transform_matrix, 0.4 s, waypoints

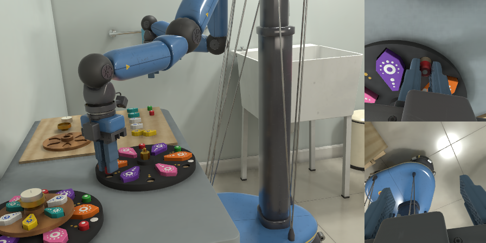R 363 -318 879, 0 0 -100, -17 -99 0, 94. L 435 653 843, 0 0 -100, 81 -58 0, 16. Base. Camera 267 1516 1207, -1 -95 -30, -100 3 -6
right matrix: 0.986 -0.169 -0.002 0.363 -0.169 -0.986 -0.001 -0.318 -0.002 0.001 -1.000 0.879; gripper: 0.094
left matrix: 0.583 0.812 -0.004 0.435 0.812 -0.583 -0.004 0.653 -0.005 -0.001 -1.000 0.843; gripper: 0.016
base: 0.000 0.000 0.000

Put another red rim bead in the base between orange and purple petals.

left matrix: 0.583 0.813 -0.002 0.436 0.813 -0.583 -0.001 0.653 -0.002 -0.001 -1.000 0.831; gripper: 0.009
